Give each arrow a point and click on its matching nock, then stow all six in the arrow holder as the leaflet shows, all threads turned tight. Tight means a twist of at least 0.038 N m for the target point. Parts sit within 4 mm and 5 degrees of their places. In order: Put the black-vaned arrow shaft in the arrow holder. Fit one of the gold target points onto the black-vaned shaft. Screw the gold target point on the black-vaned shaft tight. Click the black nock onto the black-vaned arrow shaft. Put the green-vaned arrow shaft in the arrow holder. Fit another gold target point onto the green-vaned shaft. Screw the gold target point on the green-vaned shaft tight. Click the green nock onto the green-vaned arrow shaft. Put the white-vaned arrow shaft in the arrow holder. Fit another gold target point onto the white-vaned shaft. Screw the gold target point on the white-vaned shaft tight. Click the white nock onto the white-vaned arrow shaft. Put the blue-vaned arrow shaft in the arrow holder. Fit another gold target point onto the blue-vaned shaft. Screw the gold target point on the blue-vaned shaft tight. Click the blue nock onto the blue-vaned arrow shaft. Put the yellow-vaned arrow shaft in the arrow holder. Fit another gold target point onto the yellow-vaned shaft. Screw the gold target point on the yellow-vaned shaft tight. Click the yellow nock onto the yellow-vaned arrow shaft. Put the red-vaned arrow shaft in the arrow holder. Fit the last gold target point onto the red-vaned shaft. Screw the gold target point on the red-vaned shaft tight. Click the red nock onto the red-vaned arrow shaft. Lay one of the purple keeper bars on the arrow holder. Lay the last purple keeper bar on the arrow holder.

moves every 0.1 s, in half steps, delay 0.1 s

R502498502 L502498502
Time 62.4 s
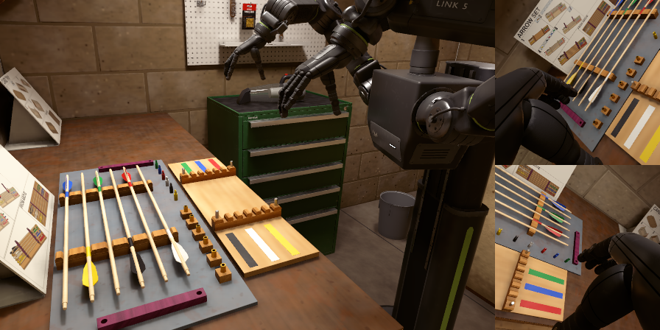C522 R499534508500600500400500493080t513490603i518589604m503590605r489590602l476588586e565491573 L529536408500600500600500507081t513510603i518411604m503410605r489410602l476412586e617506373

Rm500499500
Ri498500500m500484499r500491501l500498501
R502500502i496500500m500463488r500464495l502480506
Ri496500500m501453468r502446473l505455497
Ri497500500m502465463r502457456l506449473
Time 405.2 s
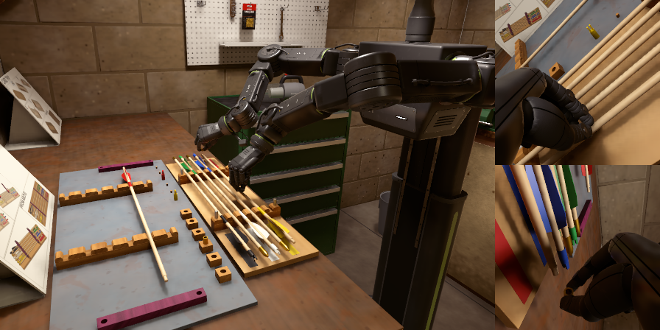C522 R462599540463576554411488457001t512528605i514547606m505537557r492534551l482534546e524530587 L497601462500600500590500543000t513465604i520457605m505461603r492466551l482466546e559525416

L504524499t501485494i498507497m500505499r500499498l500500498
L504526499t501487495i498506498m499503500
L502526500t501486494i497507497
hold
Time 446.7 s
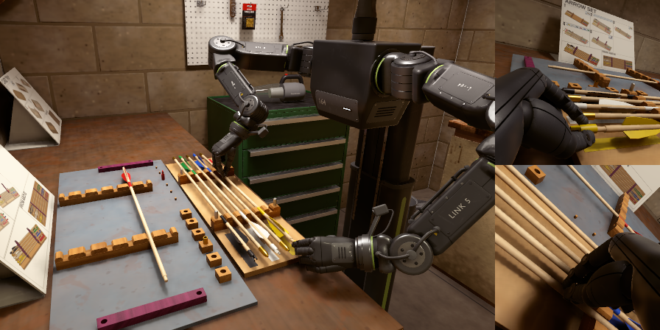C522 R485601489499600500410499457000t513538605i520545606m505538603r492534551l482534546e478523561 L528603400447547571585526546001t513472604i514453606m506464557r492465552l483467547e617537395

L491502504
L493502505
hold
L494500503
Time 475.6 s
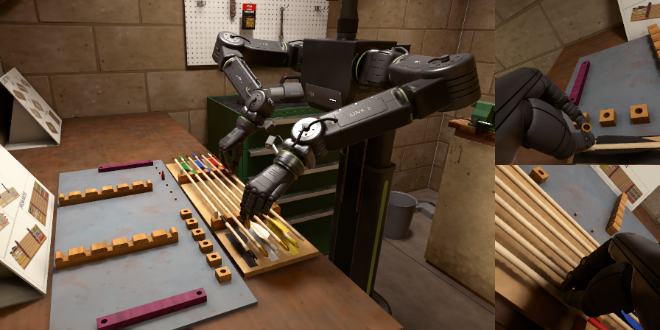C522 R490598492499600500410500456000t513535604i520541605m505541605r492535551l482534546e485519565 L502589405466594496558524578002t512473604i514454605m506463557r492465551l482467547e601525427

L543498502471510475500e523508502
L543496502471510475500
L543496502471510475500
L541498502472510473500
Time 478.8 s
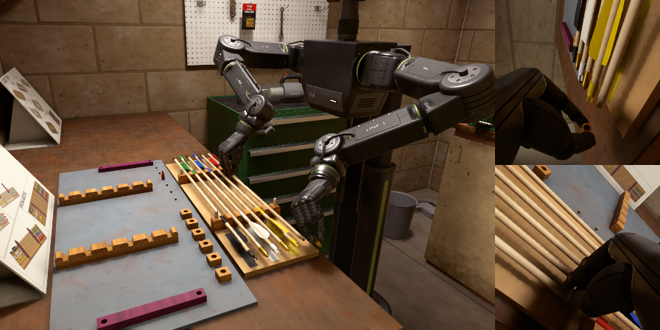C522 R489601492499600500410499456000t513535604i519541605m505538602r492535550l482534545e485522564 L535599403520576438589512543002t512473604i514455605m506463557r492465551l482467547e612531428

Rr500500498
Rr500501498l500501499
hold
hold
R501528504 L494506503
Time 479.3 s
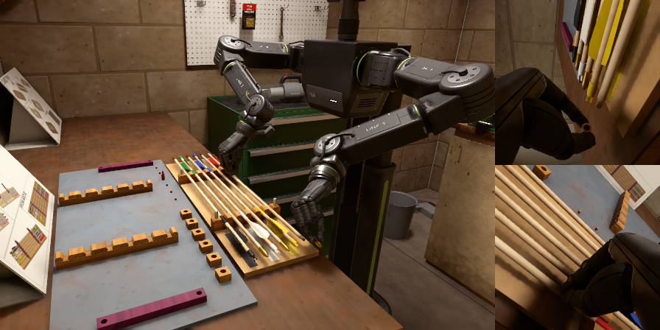C522 R489601491499600500410499456000t513535604i519540605m505536602r492536548l482535544e485522564 L535600403520576438589512543002t512473604i514455605m506463557r492465551l482467547e612531428

L491512506
L489514508
L489512508
hold
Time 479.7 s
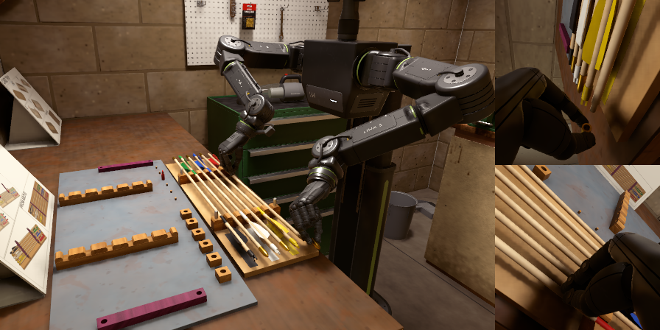C522 R489601491499600500410499456000t513535604i519540605m505536602r491536547l482535543e484522564 L534601404520576438589512543002t512473604i514455605m506463557r492465551l482467547e610531428

Le500506502
hold
hold
hold
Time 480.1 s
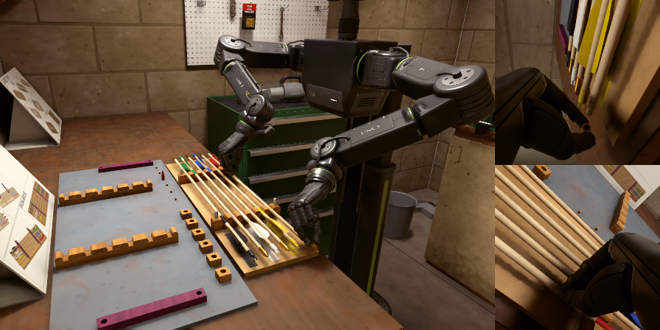C522 R489601491499600500410499456000t513535604i519540605m505535602r491536547l482535543e485522564 L534602404520576438589512543002t512473604i514455605m506463557r492465551l482467547e609532428

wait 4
L496502499
L495504497
hold
hold
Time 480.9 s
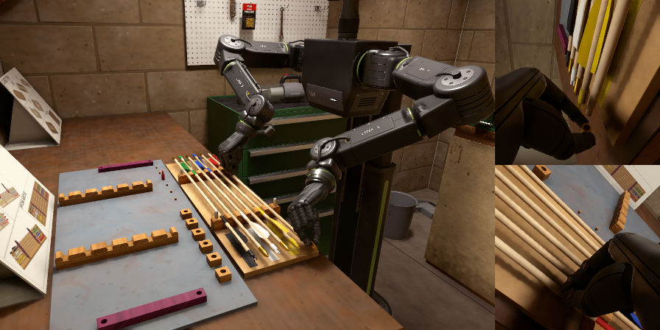C522 R489601491499600500410499456000t513535604i519540605m505535602r491536547l482535543e485522564 L533602404520576438589512543002t512473604i514455605m506463557r492465551l482467547e609532428

hold
L492502500
L488502500
L484504499
L484502499
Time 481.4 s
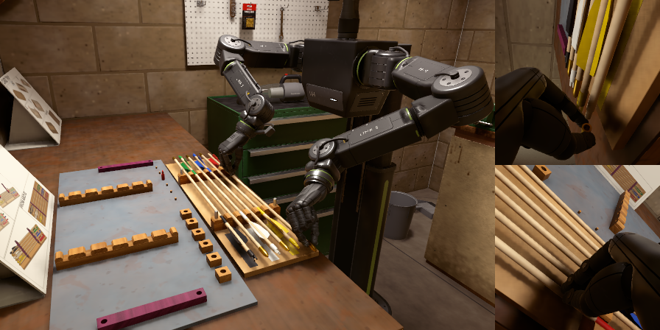C522 R489601491499600500410499456000t513535604i519540605m505535602r491536547l482535543e485522564 L533603404520576438589512543002t512473604i514455605m506463557r492465551l482467547e608532428

L486502501
L491500504
L493500505
L495500507
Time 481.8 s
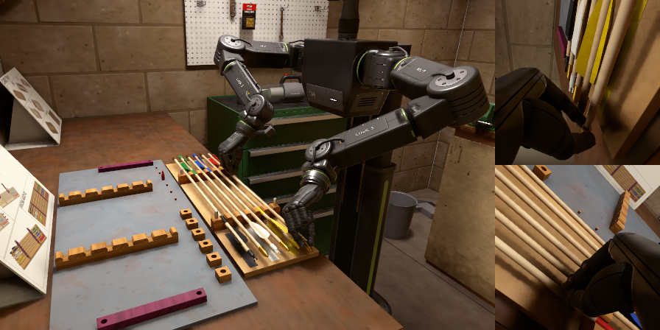C522 R489601491499600500410499456000t513535604i519540605m505535602r491536547l482535543e485522564 L531603404520576438589512543002t512473604i514455605m506463557r492465551l482467547e606532428

L498500509
L498498509
L500498508
L498498509
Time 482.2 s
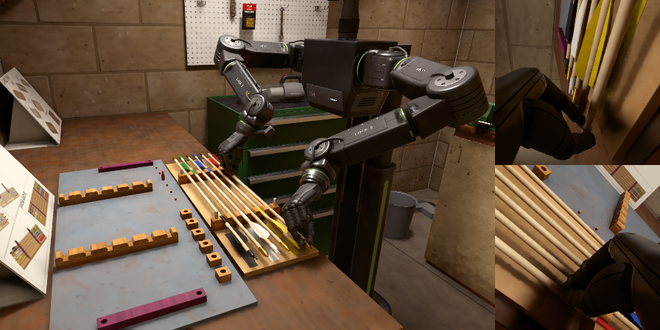C522 R489601491499600500410499456000t513535604i519540605m505535602r491536547l482535543e485522564 L531603405520576438589512543002t512473604i514455605m506463557r492465551l482467547e605532428

L499498506
L497498507
hold
L497500505
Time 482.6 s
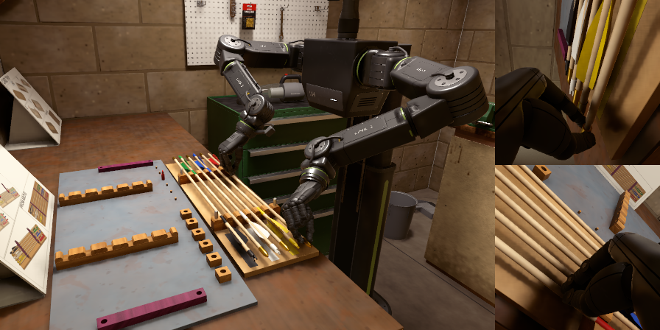C522 R489601491499600500410499456000t513535604i519540605m505535602r491536547l482535543e485522564 L531602406520576438589513543002t512473604i514455605m506463557r492465551l482467547e606532428

hold
hold
hold
L497500505
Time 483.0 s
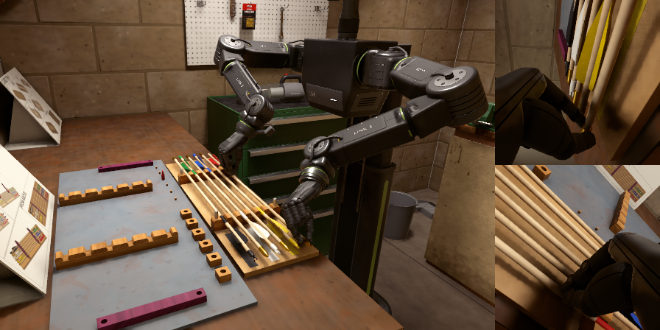C522 R489601491499600500410499456000t513535604i519540605m505535602r491536547l482535543e485522564 L530602407520576438589512543002t512473604i514455605m506463557r492465551l482467547e605532428

L495500507t499495499
L494500509
hold
L495500507
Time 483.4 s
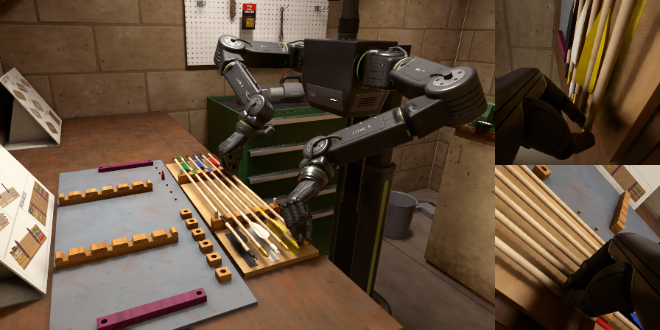C522 R489601491499600500410499456000t513535604i519540605m505535602r491536547l482535543e485522564 L530602408520576438589512543002t512473605i514455605m506463557r492465551l482467547e605532428

hold
hold
hold
L500500502t501497499i501504499
Lt500499500i500501500
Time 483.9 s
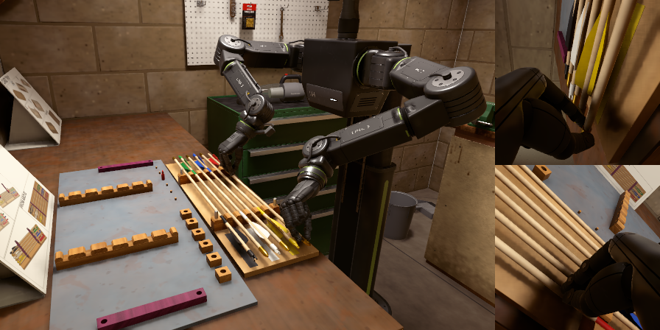C522 R489601491499600500410499456000t513535604i519540605m505535602r491536547l482535543e484522564 L530602408520576438589512543002t511473605i514455605m506463557r492465551l482467547e604532428

Lt500501500i500499500
Lt500502500
Lt500503500i500499499
Li500499499
Lt500501500i500499500
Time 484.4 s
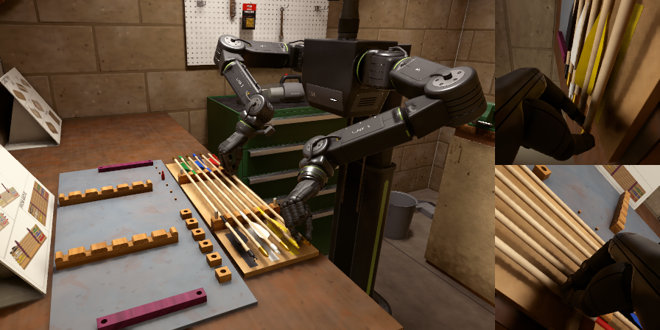C522 R489601491499600500410499456000t513535604i519540605m505535602r491536547l482535543e485522564 L530602408520576438589512543004t511474604i514452606m506463557r492465551l482467547e605532428

L498498500t500499500i500499500
L498488500
L498476500t500501500i499496500m500500501r500500501l500500501
L500474500504500499500t501506500i499490500m500500502r500501502
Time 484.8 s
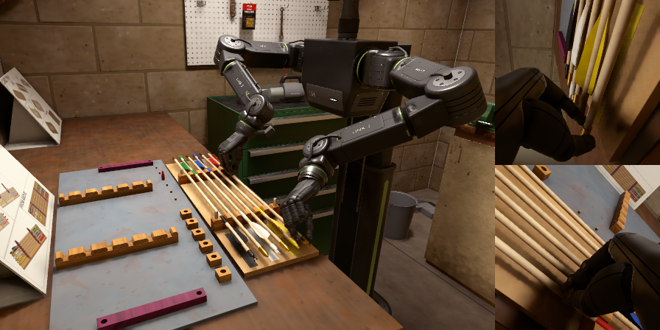C522 R489601491499600500410499456000t513535604i519540605m505535602r491536547l482535543e485522564 L530602408520576438589512543006t511475605i514451605m506463557r492465551l482467547e605532428

L500478500509498496500t501512500i499485500r500501504l500501502
L502482500517496493500i500487500m500500502r500501502
R501530504 L502484500524494489500r500500502
L504486499530494486500i500497500m499500503l500500501
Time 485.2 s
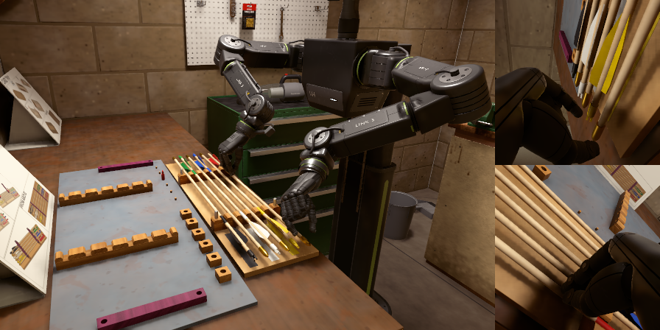C522 R489601491499600500410499456000t513535604i519540605m505535602r491536547l482535543e485522564 L531598408521578441589509545022t512484605i513437605m506463560r492466554l482468548e607531428

L504488499534494485500
L504490499536494485500
L504492499534492487500r500500501l500500501
L504492497532492488500
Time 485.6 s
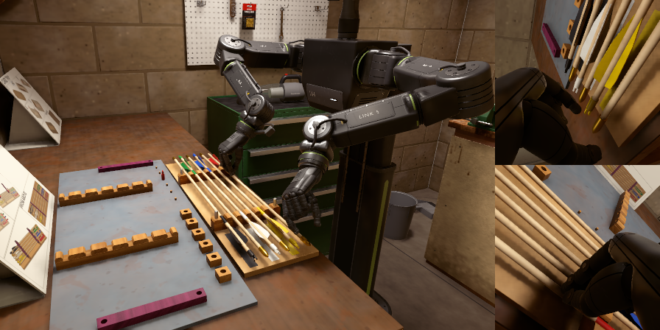C522 R489601491499600500410499456000t513535604i519540605m505535602r491536547l482535543e485522564 L532596409530585457588494548026t512487605i513434605m505463562r492466555l482468549e609529428

L504492497530494488500
L502492500530494488500
L502494500532494488500
L504494499536492485500
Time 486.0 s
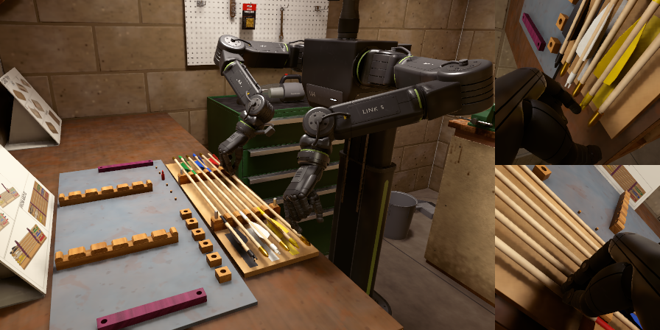C522 R489601491499600500410499456000t513535604i519540605m505535602r491536547l482535543e485522564 L533595409537589475585479549026t512487605i513434605m505463562r492466556l482468550e608528428

L504492497540492484500
L506492497542492484500
L506494497542492484500
L504498499538492485500
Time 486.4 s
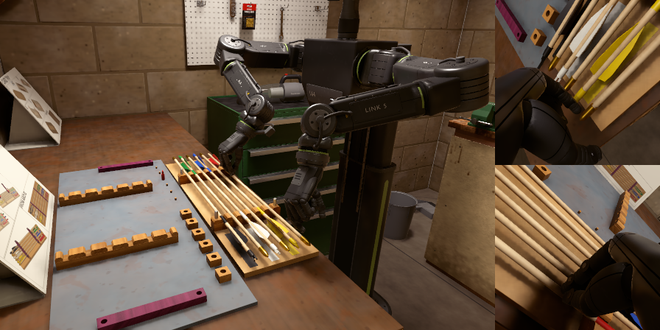C522 R489601491499600500410499456000t513535604i519540605m505535602r491536547l482535543e485522564 L535594409545589496580461546026t512487605i513434605m505463562r492466556l482468550e606527428

L502500500532494488500e471492499
L502502500526494489500
L502504498522496490500
L500510498521496490500
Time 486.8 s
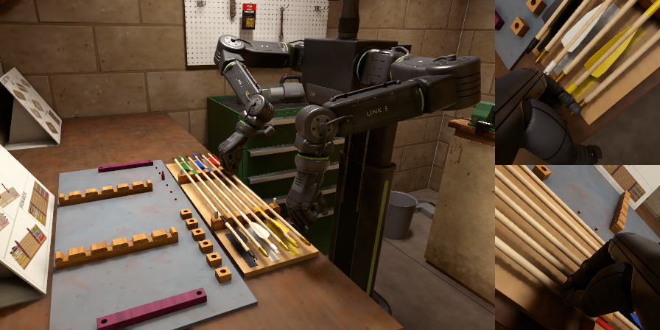C522 R489601491499600500410499456000t513535604i519540605m505535602r491536547l482535543e485522564 L536593410551585514575448540026t512487605i513434605m505463562r492466556l482468550e601526427

L497514496519496492500
L498512498
hold
hold
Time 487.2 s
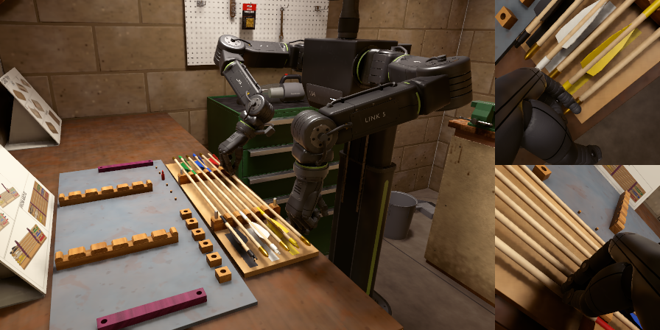C522 R489601491499600500410499456000t513535604i519539605m505535602r491536547l482535543e485522564 L536595410555579526571439535026t512487605i513434605m505463562r492466556l482468550e597526427

hold
L489514496500500498500
L484526493
L491530496
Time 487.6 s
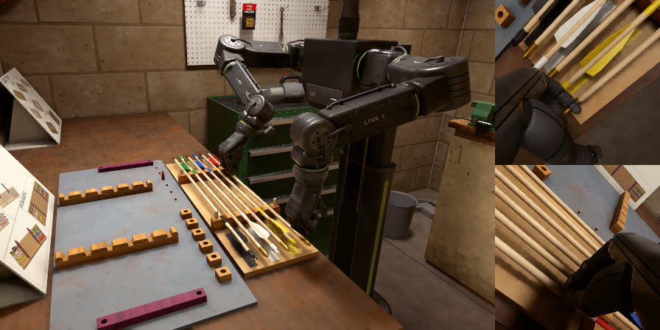C522 R489601491499600500410499456000t513535604i519540605m505535602r491536547l482535543e485522564 L536596409555579527571438535026t512487605i513434605m505463562r492466556l482468550e597526427

L505524503
L518522509i500493501
L522520510i499489501
L522522510i499487501
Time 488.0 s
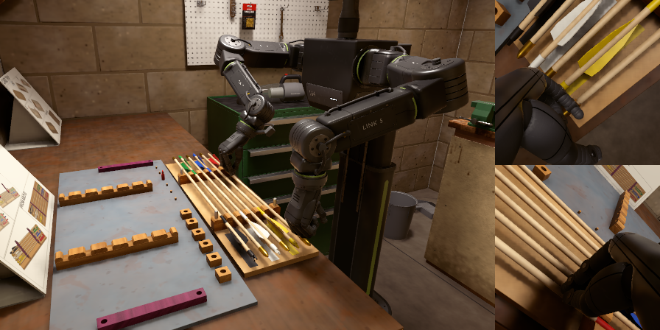C522 R489601491499600499410499456000t513535604i519540605m505535602r491536547l482535543e485522564 L536599410555579526571439535022t512487605i513443604m505463562r492466556l482468550e596528427

L522524510i499486501
L522526510i499484501
L520522508i499483501
L522506510i499484500
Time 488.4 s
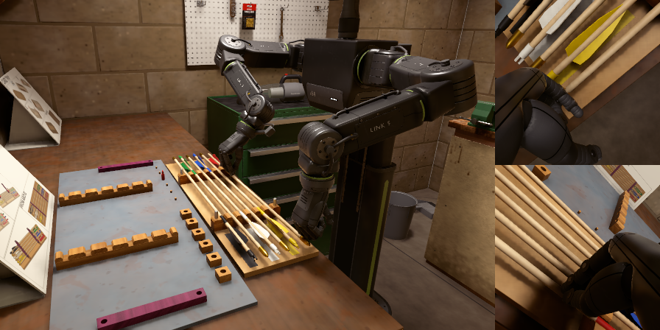C522 R489601492499600499410499456000t513535604i519540605m505535602r491536547l482535543e485522564 L540601412554580526572440535024t512487605i513439605m505463562r492466556l482468550e600528427

L525486512i499486499
L509466502
L487456494i500502500
L463464485i501509500
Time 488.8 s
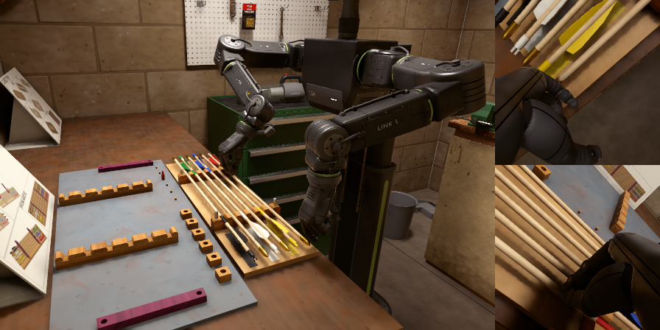C522 R489601491499600499410499456000t513535604i519539605m505535602r491536547l482535543e485522564 L543598413555579526571439535031t512487605i512424605m505463562r492466556l482468550e604528427

L449482479i501510500
R501530504 L451508479i500506500e441498501
L463528485e451502501
L484532493500500500500
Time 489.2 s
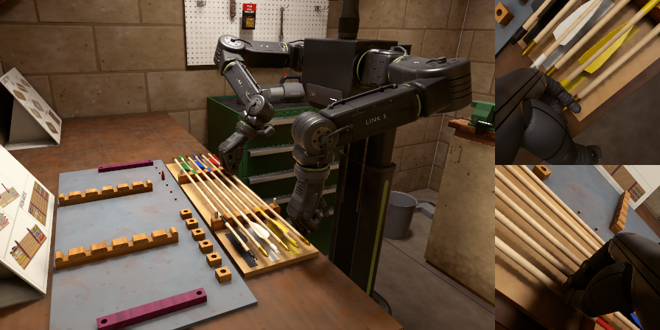C522 R489601491499600499410499456000t513534604i519539605m505535602r491536547l482535543e485522564 L536596410556578527570438534026t512487605i513434605m505463562r492466556l482468550e597527427

L503526504
L518524509i500494501
L522522510i500490501
L524522510i500488501
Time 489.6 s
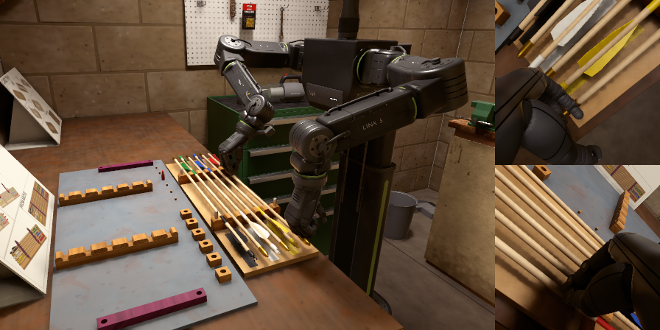C522 R489601491499600499410499456000t513535604i519539605m505535602r491536547l482535543e485522564 L536599410555579527571439535022t512487605i513443604m505463562r492466556l482468550e595527427

L525524512i500486501
L522526510i499484501
L520522508i499484501
L523506512i499484500
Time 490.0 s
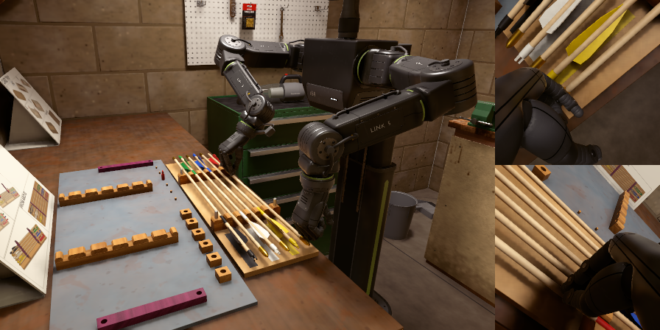C522 R489601491499600499410499456000t513535604i519540605m505535602r491536547l482535543e485522564 L540601411554580527572439535024t512487605i513439606m505463562r492466556l482468550e600528427

L525486512i499486499
L509466504
L487456494i500502500
L464464484i500508500
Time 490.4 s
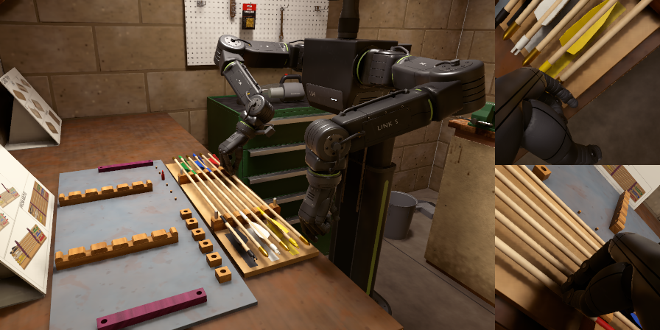C522 R489601491499600499410499456000t513534604i519539605m505535602r491536547l482535543e485522564 L543598413555579527571439535031t512487605i512424605m505463562r492466556l482468550e604528427

L451482479i500509500
L451508479i500506500
L463528485
L485532495
